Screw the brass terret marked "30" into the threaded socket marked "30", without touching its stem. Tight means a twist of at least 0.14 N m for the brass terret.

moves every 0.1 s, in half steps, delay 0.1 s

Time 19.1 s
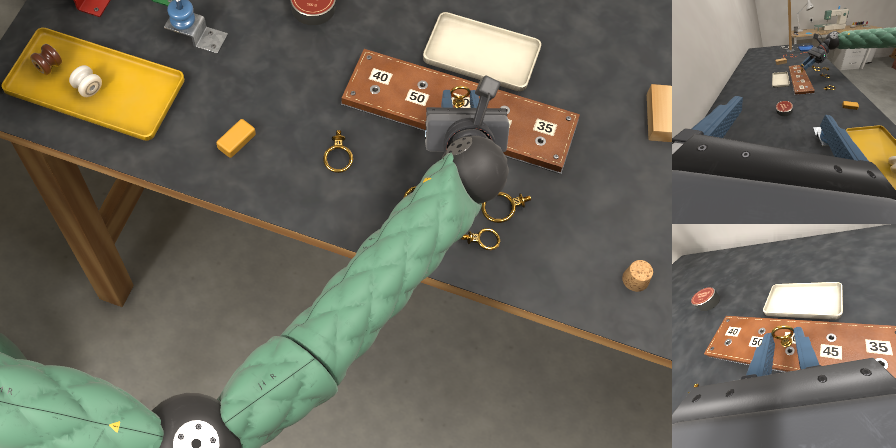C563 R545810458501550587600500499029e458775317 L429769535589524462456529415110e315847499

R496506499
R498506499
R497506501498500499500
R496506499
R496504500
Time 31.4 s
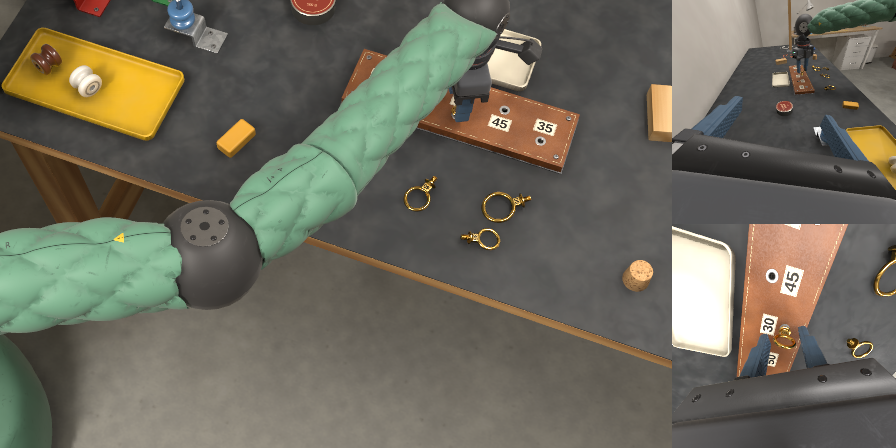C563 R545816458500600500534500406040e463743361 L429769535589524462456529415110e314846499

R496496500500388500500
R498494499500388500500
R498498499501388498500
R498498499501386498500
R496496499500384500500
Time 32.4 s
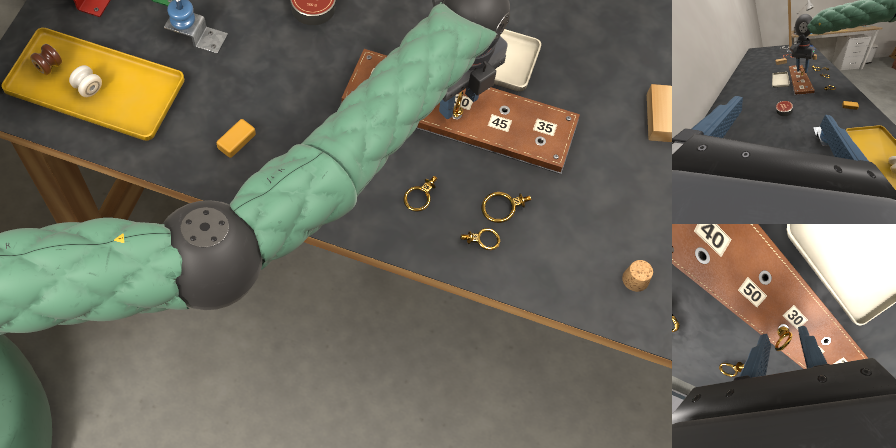C563 R545816458500600500572500569040e463744360 L429769535589524462456529415110e314846499

R496496499500388500500
R496496499500386500500
R496496500501386498500
R497494501501388498500
R498496499498396499500
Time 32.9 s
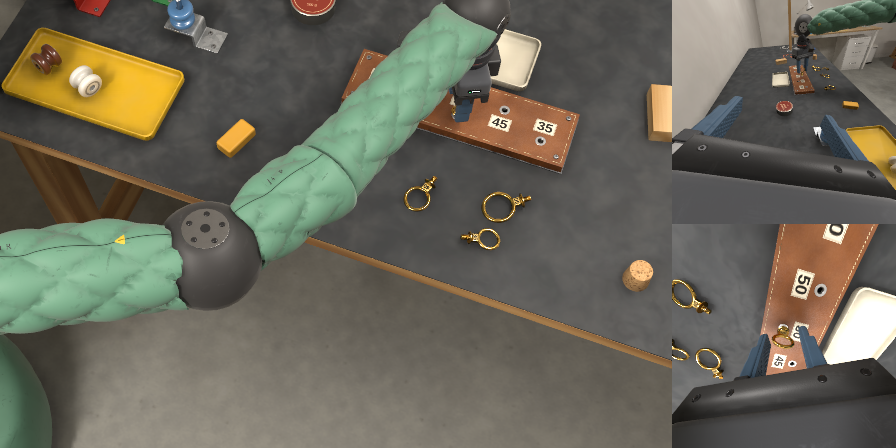C563 R545816458500600501477499597040e463744360 L429769535589524462456529415110e314846499

R498496499498434499500
R496496499500474500500
hold
R496496499500500500460
hold
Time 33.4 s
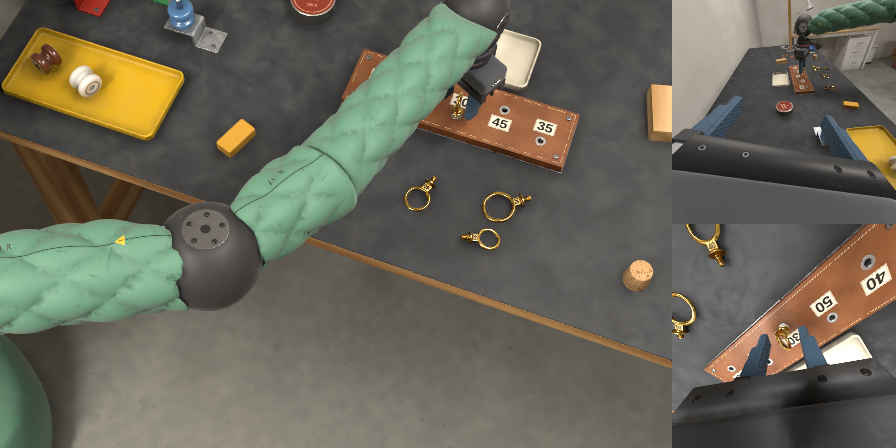C563 R545816458500600500433500574040e463744360 L429769535589524462456529415110e314846499

hold
hold
hold
hold
hold
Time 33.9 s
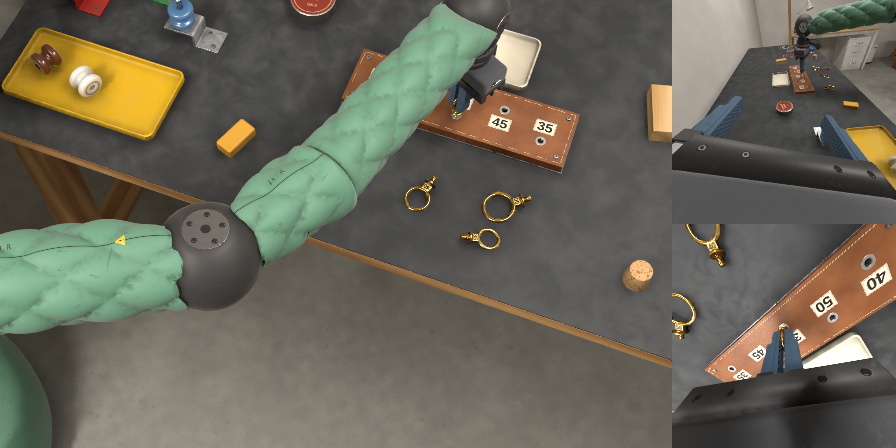C563 R545816458500600500433500574004e463744361 L429769535589524462456529415110e314846499

hold
R497496501500546500500
R497496501500592500500
R497496501501614498500
R497496501500616500500e492504531
R497496501500612500500
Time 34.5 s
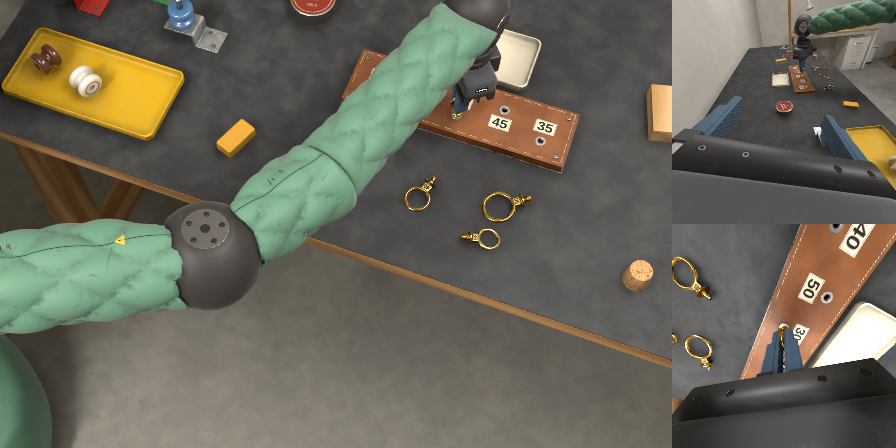C563 R545816458500600500480500598004e463745361 L429769535589524462456529415110e314846499

R497496501501614498500
R497496501501614498500
R497496501500614500500
R497496501500612500500
R497496503501614498500
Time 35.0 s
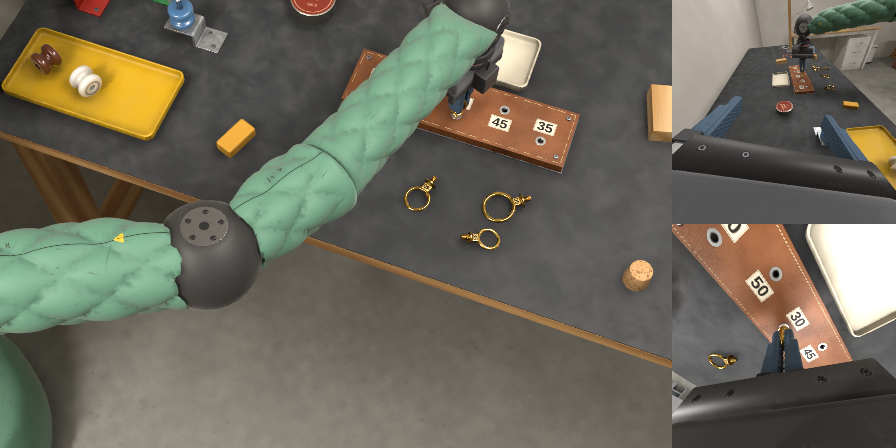C563 R545816458500600500581500559004e463744361 L429769535589524462456529415110e315847499

R497496503501616498500
R497496501500614500500
R497496501500612500500
R499496504500614500500
R499496504500616500500
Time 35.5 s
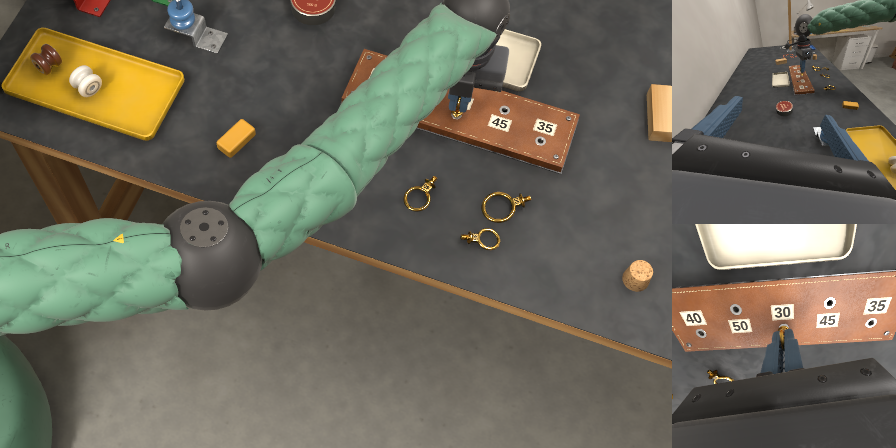C563 R545816458500600500592500461004e463744360 L429769535589524462456529415110e315847499

R499496502500616500500
R499496502500614500500e493506534
R499496502500612500500
R499496502500614500500
R499496502500612500500
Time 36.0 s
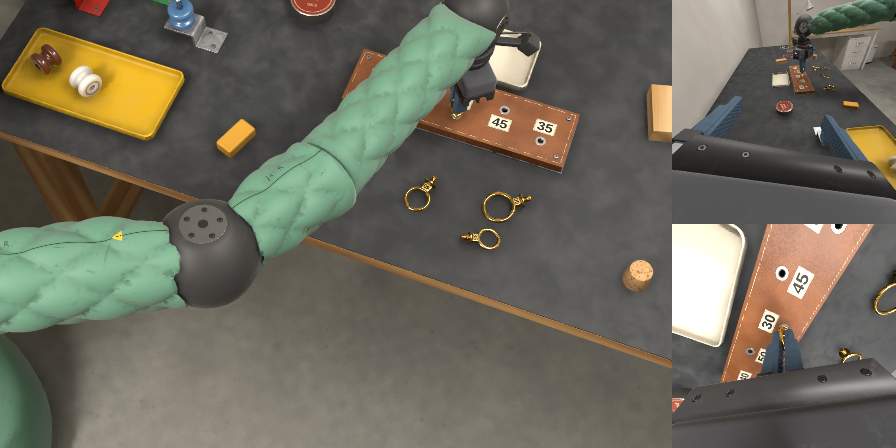C563 R545817458500600500521500402004e463743361 L429769535589524462456529415110e315847499

R499496502500614500500
R499496502500612500500
R499496502500614500500
R499496502500614500500
R499496502501614498500
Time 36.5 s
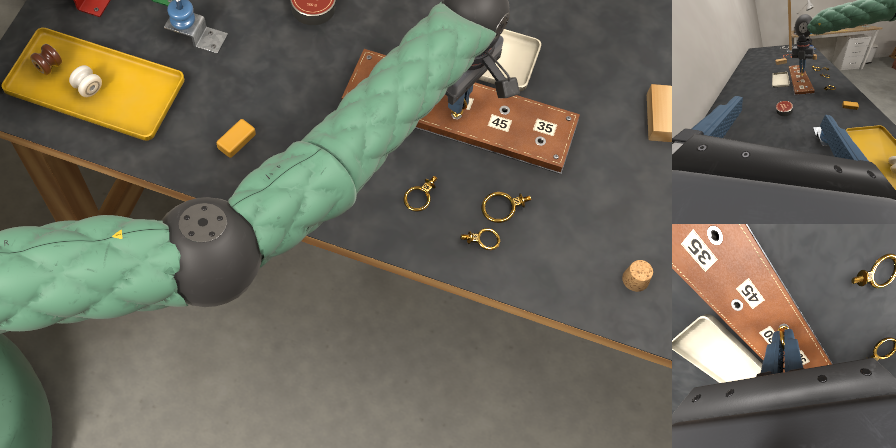C563 R545817458500600500420500440004e463743361 L429769535589524462456529415110e315847499

R498496499501612498500
R498496499500612500500e494506532
R498496499500606500536
R497496501500568500500
R497496501500526500500
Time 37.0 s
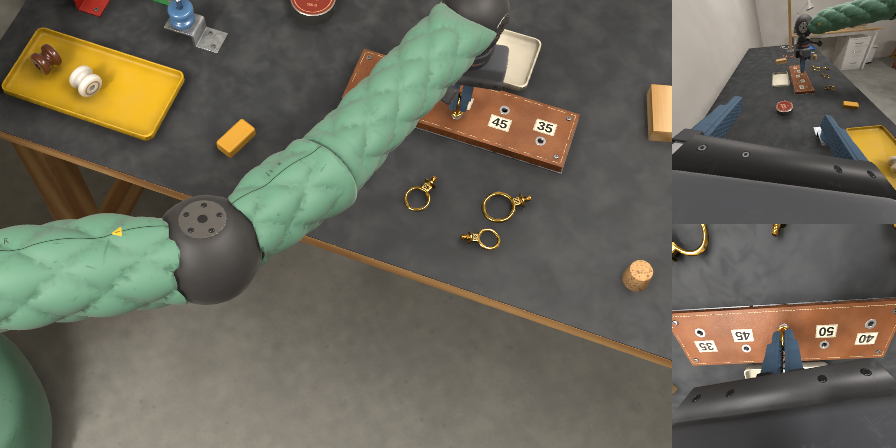C563 R545817458500600500406500533007e463741361 L429769535589524462456529415110e315847499

hold
hold
hold
hold
hold
R496496499500454500500
